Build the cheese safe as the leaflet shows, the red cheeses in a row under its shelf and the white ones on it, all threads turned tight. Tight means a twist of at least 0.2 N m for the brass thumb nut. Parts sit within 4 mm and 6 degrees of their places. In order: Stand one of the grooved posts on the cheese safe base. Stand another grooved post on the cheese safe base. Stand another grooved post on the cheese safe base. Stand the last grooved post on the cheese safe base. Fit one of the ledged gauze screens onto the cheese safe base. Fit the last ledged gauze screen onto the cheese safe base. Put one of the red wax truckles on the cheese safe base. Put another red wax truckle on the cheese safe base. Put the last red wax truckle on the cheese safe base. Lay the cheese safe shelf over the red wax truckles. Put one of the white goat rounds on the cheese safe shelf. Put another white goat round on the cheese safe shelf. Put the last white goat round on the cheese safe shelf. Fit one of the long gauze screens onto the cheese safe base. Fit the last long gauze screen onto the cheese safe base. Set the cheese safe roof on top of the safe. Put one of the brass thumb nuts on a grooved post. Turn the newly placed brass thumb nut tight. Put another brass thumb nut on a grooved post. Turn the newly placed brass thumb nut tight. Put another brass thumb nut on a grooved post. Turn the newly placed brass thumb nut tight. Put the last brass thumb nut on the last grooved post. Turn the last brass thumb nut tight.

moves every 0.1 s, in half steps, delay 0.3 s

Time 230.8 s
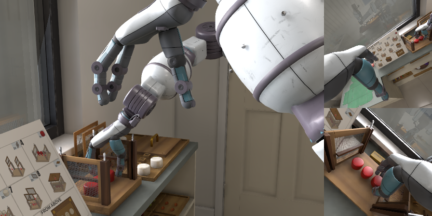C514 R458625550505600501401505510049t521523653i534592655m509593654e547526634 L494536415500600500595500468119t521514652i530370654m506370654e576562352

R500478500
R500456500t500501500i500499500m500499500
R500432500501502502500e512460504
R501418502500502504500t500503500i500498500m500498500e517450506
R500396506501504508500i500499500m500499500e523444508
R502384516502508510500t501505500i499498500m500498500e531438513
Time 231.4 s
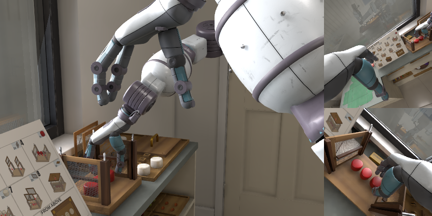C514 R458621550505600501401505510049t521523653i534592655m509593654e548524634 L494536415500600500595500468119t521514652i530370654m506370654e576562352

R498378533500508511500t500503500i500497500m500497500e541436522
R494386554501508513500t500505500i500495500m500495500
R490410582503510512500i500495500m500495500
R487438605503510514500t500502500i500499500m500499500e555484551
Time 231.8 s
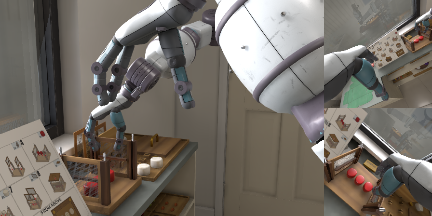C514 R458600552499600501401499514045t521526653i534591655m509591654e553512636 L494536415500600500595500468119t521514652i530370654m506370654e576562352

R484466619503510514500t500505499i500498500m500498500e557496555
R484490625503510514500t500502500i500497500m500498500e556510557
R486516625503510514500t500504500i500495500m500495500e550524555
R486536618503510514500t500503500i500495500m500495500e543540552
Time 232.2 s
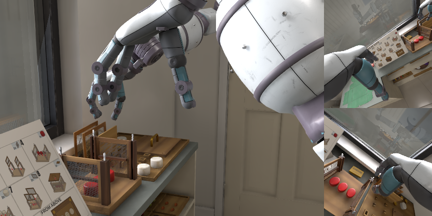C514 R455579571488599504403488521035t521530653i534586655m509587654e567505649 L494536415500600500595500468119t521514652i530370654m506370654e576562353

R488566598503508512500t500504500i500495500m500495500e527550541
R489586574505508511500t500504500i500495500m500495500e511554528
R493584542503506507500t500504500i500496500m500495500e501554519
R497570519502504506500t500501500i500499500m500499500e496544510
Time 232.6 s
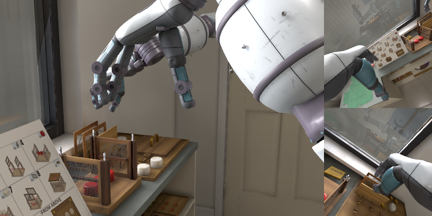C514 R451583597479598507406478528026t522535653i534581655m509582654e576512660 L495536415500600500595500468119t521514652i530370654m506370654e576562352

R500538504t500504499i500497499m500498499e494522502
R502516499t500502500i500499500m500499500e495506498
Rt500502500i500498500m500498500
Rt500502500m500498500
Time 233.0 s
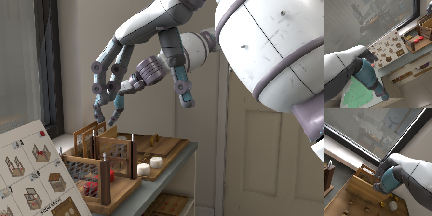C514 R450600606475596509409473531018t522538653i534577655m509577654e576521662 L494536415500600500595500468119t521514652i530370654m506370654e576562352

R500502500t499500500i499500500m500500501
Ri500501500m500501500
R500504500
R500518500t500499500
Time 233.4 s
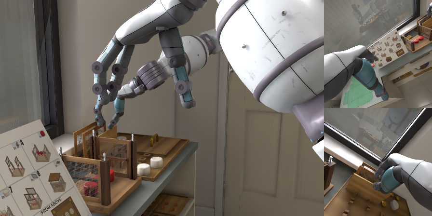C514 R450600606474596509409473531014t522541653i534575655m509575654e576521662 L494536415500600500595500468119t521514652i530370654m506370654e577562352

R502534499
R500542500
R498540501e490520497
R500526500e495508498
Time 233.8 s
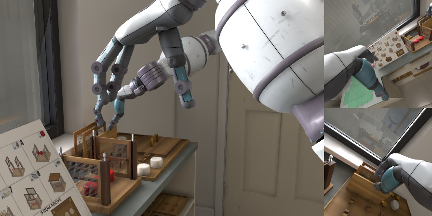C514 R450602606474596510409473531015t521540653i534576655m509576654e575522662 L494536415500600500595500468119t521514652i530370654m506370654e577562353

hold
hold
Rt500501500i500498500m500499500
R500500500t500504500i500495500m500496500
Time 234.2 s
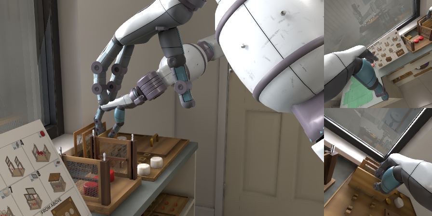C514 R450610606475596509409473531016t521540653i534576655m509576654e574526662 L494536415500600500595500468119t521514652i530370654m506370654e576562352

hold
Rt500504500i500495500m500495500
Rt500504500i500495500m500495500
Rt500504500i500495500m500495500
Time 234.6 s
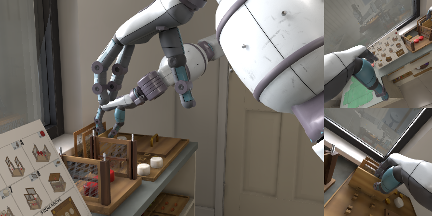C514 R450609606474596509409473531012t521542653i534573655m509574654e574526662 L494536415500600500595500468119t521514652i530370654m506370654e576562352

Rt500501500m500495500
Ri499498500m500499500
Rt500505499i499497499m500499499
Rt501509497i499496498m500498498
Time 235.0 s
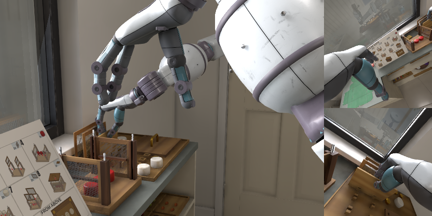C514 R450609606474596509409473531004t521545653i534569655m509569655e574526662 L494536415500600500595500468119t521514652i530370654m506370654e576562352

Rt501510497i499495498m499497498
R498500501
R494496502t501509497i499494498m499495498
R496492502
R498486501
R500484500
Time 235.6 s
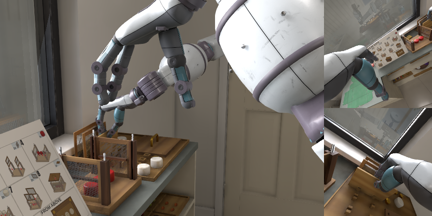C514 R450610606475596509409473531002t521546653i534568655m509569654e574526662 L494536415500600500595500468119t521514652i530370654m506370654e576562352

R500486500
R500490500
hold
hold
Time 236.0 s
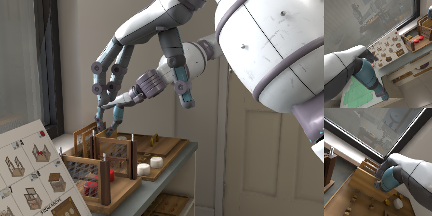C514 R450607606474596509409473531002t521545653i534568655m508568654e574525662 L494536415500600500595500468119t521514652i530370654m506370654e576562352

hold
R502478499
R502450499e508472499
R501418497501502502500e514454498
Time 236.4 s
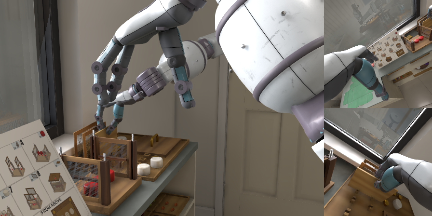C514 R449606606475596509409473531002t521545653i534568655m508568654e574524662 L494536415500600500595500468119t521514652i530370654m506370654e576562352

R501400493e516448496
R501390480501500502500e511444489
R497386467502500504500e503442481
R496394448502500504500e491446471
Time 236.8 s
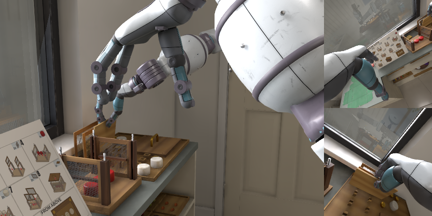C514 R449596606474596510409472531002t521545653i534567655m508568654e576519662 L494536415500600500595500468119t521514652i530370654m506370654e576562352

R497410428502500504500e478450462
R496430405503502503500e462454449
R494450390503502503500e448462437
R493476382502500504500e442474433
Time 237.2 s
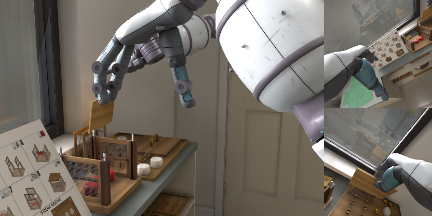C514 R449571597471595510410470531002t521545653i534567655m508568654e576505656 L494536415500600500595500468119t521514652i530370654m506370654e576562352

R492488380502500504500e440478427
R492500380502500504500e438484422
R492508380e438488417
R494516384502500504500e442496420
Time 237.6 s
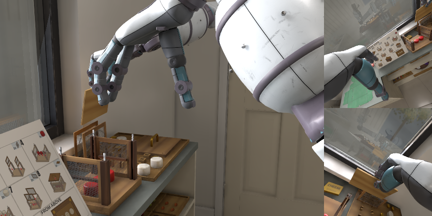C514 R448562577469594512411467532002t521545653i534567655m508568654e567499646 L494536415500600500595500468119t521514652i530370654m506370654e576562352

R494522395e445504423
R496534426e458514444
R499540460e472518468
R501528487
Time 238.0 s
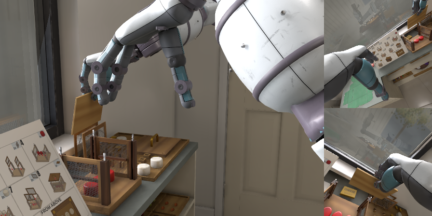C514 R446564548467593513412464531002t521545653i534567655m508568654e551497625 L494536415500600499595500468119t521514652i530370654m506370654e576562352

R500508500
hold
hold
hold
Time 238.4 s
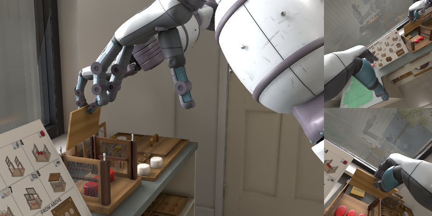C514 R446570540467593514412464531002t521545653i534567655m508568654e548500620 L494536415500600500595500468119t521514652i530370654m506370654e577562352

hold
R506504498500502500500
R511508495
R513512495498502501500
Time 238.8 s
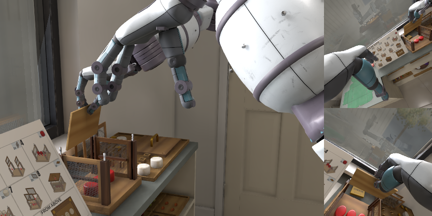C514 R446570540466593513412464531002t521545653i534567655m508568654e548500621 L494536415500600500595500468119t521514652i530370654m506370654e577562352

R511514495
R506516498500502500500
R500520500
R500532500e493508494
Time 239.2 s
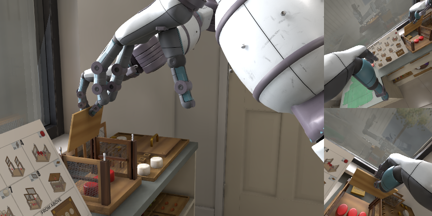C514 R448572540466593513413464533002t521545653i534567655m508568654e547501621 L494536415500600500595500468119t521514652i530370654m506370654e577562352

R502542499501500502500
R512542497505500511500
R523538493509500522500
R532538489511500528500e484516481
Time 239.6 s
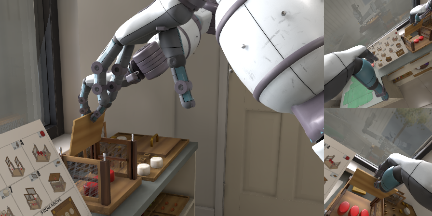C514 R448578539466593513413464533002t521545653i534567655m508568654e545503620 L494536415500600500595500468119t521514652i530370654m506370654e576562352

R533536486510500530500
R533532486511500532500e477538481
R531528487513500531500e475554486
R529524491513502531500
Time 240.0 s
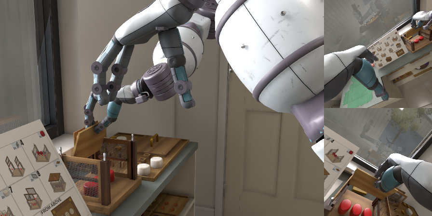C514 R452585538454587518419451531002t521545653i534567655m508568654e543507618 L494536415500600500595500468119t521514652i530370654m506370654e577562352

R529524491511502532500
R528526489511500532500e474552474
R525528488513500531500e476570479
R523532493513500531500e478580483
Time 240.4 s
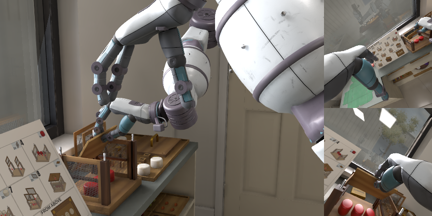C514 R459590536433570525435428526002t521545653i534567655m508568654e537517612 L494536415500600500595500468119t521514652i530370654m506370654e576562352

R520536492512500530500e481588486
R513528488510498524500e497618519
R507522495508500519500e514654546
R502520506507502517500e518626538
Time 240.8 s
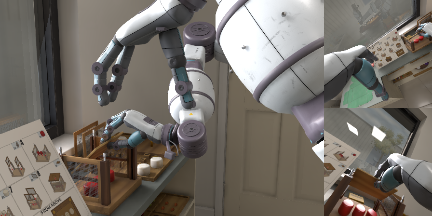C514 R463595534420553529451415520002t521545653i534567655m508568654e533529609 L494536415500600500595500468119t521514652i530370654m506370654e576562352

R502520506507500517500e510570515
R504526498505500513500e507552501
R503538497503500507500e510564504
R504540498e516572508
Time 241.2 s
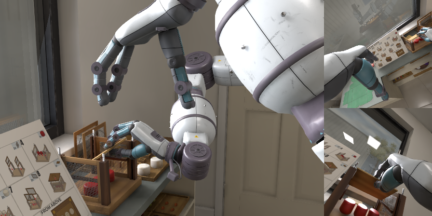C514 R465599533413537532466407514002t521545653i534567655m508568654e535557615 L494536416500600500595500468119t521514652i530370654m506370654e576562353

R503538501t500510497m500497499e518566512
R501532502e516554508
R502532499e515546505
R500526500e514538503
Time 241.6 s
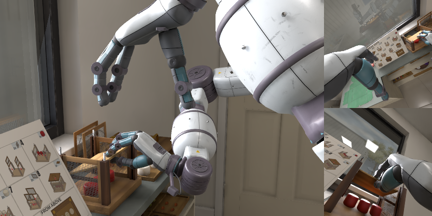C514 R466606532411532533470405513002t521545653i534567655m508567654e538571616 L494536415500600500595500468119t521514652i530370654m506370654e576562352

R500526500e512534504
R500518500e513530505
Re511524506
hold
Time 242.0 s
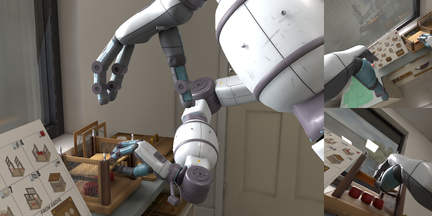C514 R466612533411532533470405513002t521544653i534567655m509567654e540578617 L494536415500600500595500468119t521514652i530370654m506370654e576562353

R500504500
hold
hold
R499504503e507510506
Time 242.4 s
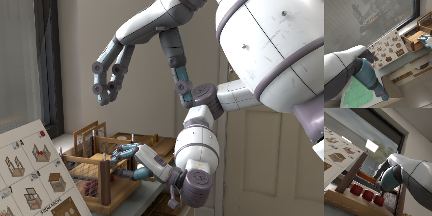C514 R467614533411532533471405513003t521545653i534567655m509568654e542583618 L495536415500600500595500468119t521514652i530370654m506370654e577562352

R498504505e513520510
R498504505e513522510
Rt500508498i499496499m500498499e512520508
R497504503t500503500i500498500m500499500
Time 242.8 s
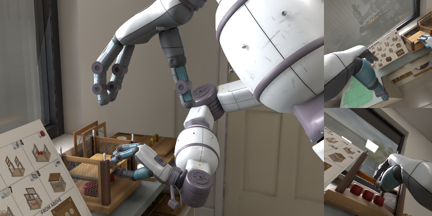C514 R467614533411532533471405512003t521545653i534567655m509568654e543585619 L495536415500600500595500468119t521514652i530370654m506370654e576562352

Rt500499500i500501500m500501500
hold
Rt500499499
R498502501500500500500t500499500i500500499m500501500
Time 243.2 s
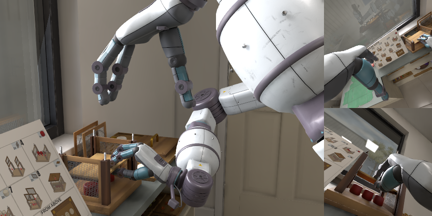C514 R467614533411532533471405513004t521544654i534568655m509569654e545588620 L495536415500600500595500468119t521514652i530370654m506370654e576562352

Rt500497500i500502500m500503500
Rt500494500i500510500m500508500
Ri500511499m500509500
Ri499508499m500506500
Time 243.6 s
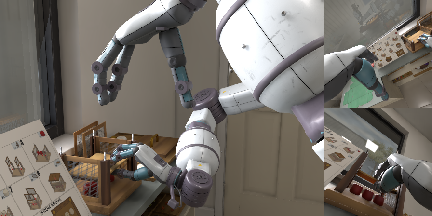C514 R466614533411532533471405513007t521543653i534570655m509571654e545588620 L494536415500600500595500468119t521514652i530370654m506370654e576562352

Ri499501500m500502500
Rt501500500m500499500
Rm500499500
hold
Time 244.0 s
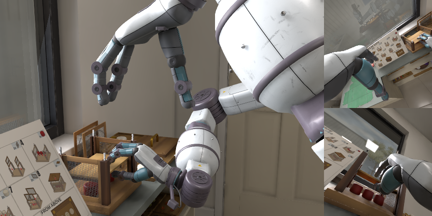C514 R466614533411532533471405513022t521537653i534580654m509579654e545588620 L494536415500600500595500468119t521514652i530370654m506370654e576562353

hold
R515500494e512522504
R532500489e523544504
R540502486e528554504
R536496488e527550502
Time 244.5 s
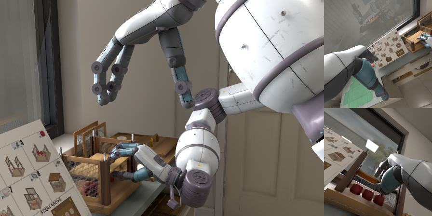C514 R466614533411532533471405512020t522537653i533578655m509578654e546589620 L494536415500600500595500468119t521514652i530370654m506370654e577562352

R520480492e524540505
R506460498500500500500m500501500e521528509
R499440503498500494500e523526514
R500424511495498487500t500498500i500502500m500502500e531530518
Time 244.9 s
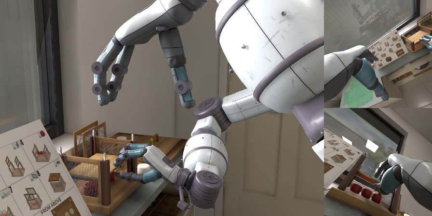C514 R473614531411532533470405513020t522538653i533578655m509578654e550598621 L494536415500600500595500468119t521514652i530370654m506370654e577562352

R496408534490498476500e538528530
R491402562488498466500e529496544
R485416590485498457500t500498500i500502500m500502500e522464564
R480438610482498451500e526448576
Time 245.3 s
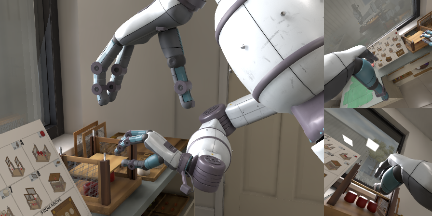C514 R474600532414541531462409515022t522537653i533579655m509580654e558606625 L494536415500600500595500468119t521514652i530370654m506370654e576562352

R478462621481500447500t500498500i500502500m500502500e534448579
R478474626480500446500e537450576
R479486628482498445500t500497500i500503500m500503500e539452568
R479490628482498445500t500498500i500501500m500502500e535454559
